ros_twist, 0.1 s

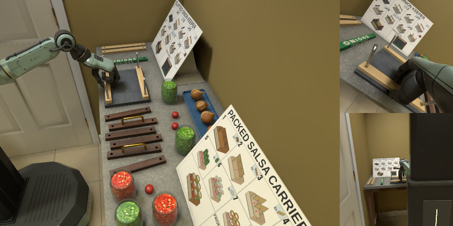R 507 158 44, 0 0 -100, 100 10 0, 20, tips 19 35 148, 31 75 150, 8 75 150, -13 52 68. Base. Camera 651 -786 711, 12 72 -68, 99 -14 2

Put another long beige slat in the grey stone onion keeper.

twist: {linear: {x: 0.002, y: -0.003, z: -0.006}, angular: {x: 0.00, y: 0.00, z: 0.00}}
gripper: {position: 0.006}
thumb: {thumb_x: -0.010, thumb_y: -0.110, thumb_z: 0.040}
index: {index_x: 0.010, index_y: 0.050, index_z: 0.020}
middle: {middle_x: 0.000, middle_y: 0.050, middle_z: 0.020}
ring: {ring_x: 0.000, ring_y: 0.000, ring_z: 0.000}
cmd_vel: {linear: {x: 0.000, y: 0.000}, angular: {z: 0.00}}
